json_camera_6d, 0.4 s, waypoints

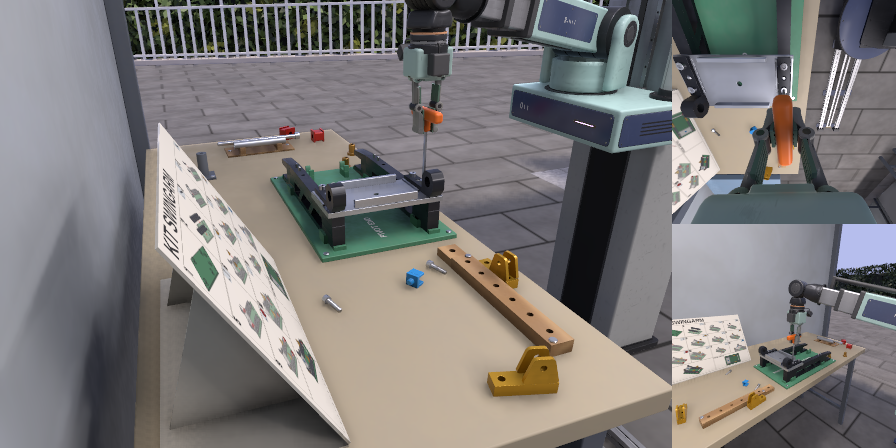R 165 -185 922, 3 91 41, 93 -17 31, 16. Base. Camera 1237, -3 -90 -43
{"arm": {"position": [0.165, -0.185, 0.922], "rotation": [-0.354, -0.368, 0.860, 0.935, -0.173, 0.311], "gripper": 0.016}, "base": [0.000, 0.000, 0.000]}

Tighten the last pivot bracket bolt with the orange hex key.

{"arm": {"position": [0.166, -0.185, 0.922], "rotation": [-0.057, -0.399, 0.915, 0.998, -0.041, 0.044], "gripper": 0.000}, "base": [0.000, 0.000, 0.000]}
